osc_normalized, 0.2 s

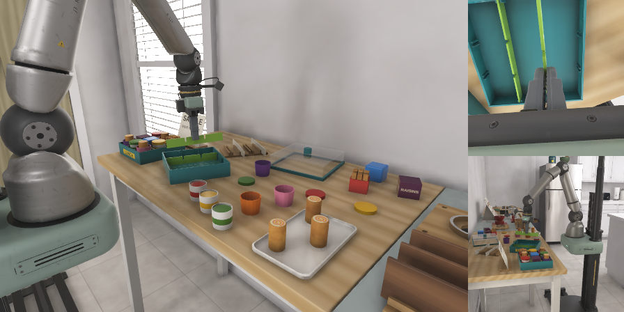R 440 74 125, 4 -2 -100, -38 -93 0, 2. Base. Camera -38 -638 339, 63 71 -31, 74 -67 -1

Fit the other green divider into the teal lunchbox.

[-0.001, 0.000, -0.107, 0.000, 0.000, 0.000, 1.00, 0.000, 0.000, 0.000]
